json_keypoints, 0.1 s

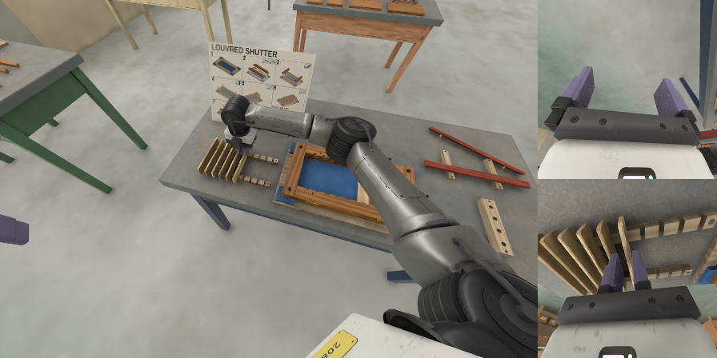R 634 -194 57, 0 0 -100, -76 -65 0, 18. L 501 323 290, 0 0 -100, 0 -100 0, 94. Base. Head -33 60. Camera 216 -36 589, 42 -27 -87, -55 -84 0
{"right": {"points": [634.2, -194.1, 177.2, 648.9, -182.1, 57.2, 620.1, -206.7, 57.2]}, "left": {"points": [501.0, 323.2, 409.8, 500.9, 266.1, 289.8, 500.6, 380.1, 289.8]}, "base": [0.0, 0.0, 0.000], "head": [-0.577, 1.046]}

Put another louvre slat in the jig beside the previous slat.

{"right": {"points": [636.4, -193.0, 163.2, 649.6, -181.2, 43.0, 620.7, -205.8, 43.4]}, "left": {"points": [500.9, 323.3, 409.9, 500.8, 266.3, 289.9, 500.6, 380.3, 289.8]}, "base": [-0.1, 0.1, 0.000]}
